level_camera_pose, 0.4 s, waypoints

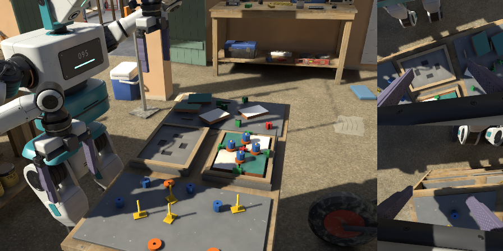R -340 557 710, 0 100 1, 52 -1 85, 128. L -131 364 1136, 0 100 0, 47 0 88, 128. Camera 659, -2 48 88, 100 4 0
R415639427500600501552499585128 L467591534500600500547500588128

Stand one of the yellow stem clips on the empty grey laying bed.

R438639423500600500560500580092 L481594558500600500563500578128
